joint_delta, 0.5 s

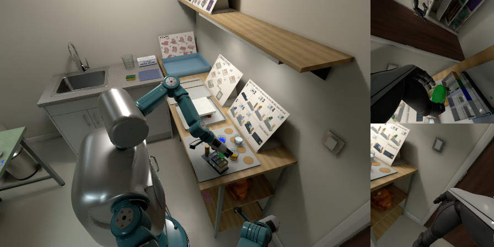R joints 105 73 -110 115 70 -43 55, 495 -292 1027, 0 28 -96, 100 2 0, 71, tips 15 -12 123, 16 105 124, 6 43 74. L joints 112 32 -120 118 43 -52 48, 504 94 1022, 36 28 -89, -61 79 0, 49, tips 15 -14 124, 21 -77 125, 4 -77 125. Torso joints 353. Base. Camera 183 -503 1832, 16 73 -66, 96 -26 -6

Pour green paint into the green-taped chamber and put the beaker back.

R500500500500500500500499t500500500i500499500m500500500 L499496499507485484507485t501483498i500510499m501506499 B500500500
